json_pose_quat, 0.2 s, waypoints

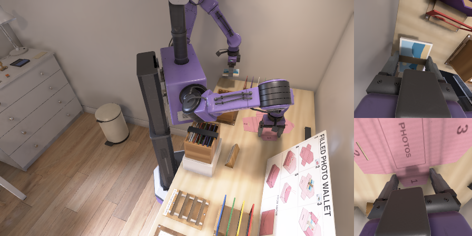R 452 -203 812, 0 0 -100, 97 -26 0, 85. L 393 263 915, 0 1 -100, -38 -93 -1, 69. Base. Camera -47 -869 1693, 3 71 -70, 99 -14 -9
{"right": {"position": [0.452, -0.203, 0.812], "rotation": [0.001, -0.793, -0.609, 0.000], "gripper": 0.085}, "left": {"position": [0.393, 0.263, 0.915], "rotation": [0.003, -0.981, 0.192, -0.001], "gripper": 0.069}, "base": [0.000, 0.000, 0.000]}

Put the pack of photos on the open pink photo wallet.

{"right": {"position": [0.463, -0.217, 0.811], "rotation": [0.001, -0.746, -0.666, 0.000], "gripper": 0.084}, "left": {"position": [0.404, 0.209, 0.964], "rotation": [0.002, -0.981, 0.193, 0.001], "gripper": 0.066}}
